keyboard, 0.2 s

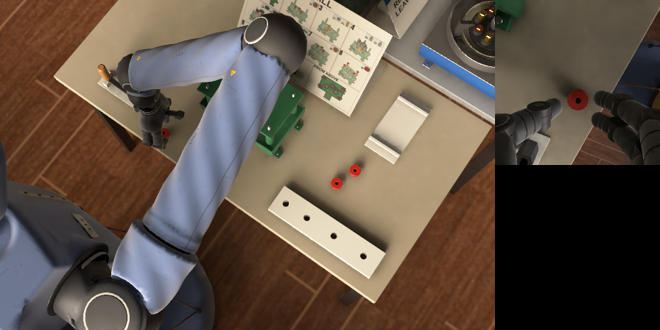R -327 1700 598, 0 100 -1, -24 -1 -97, 39, tips 0 -31 176, 15 30 178, -15 30 178. Base. Camera 2509, -5 96 28, 100 5 0

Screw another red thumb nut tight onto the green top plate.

> d1 f18
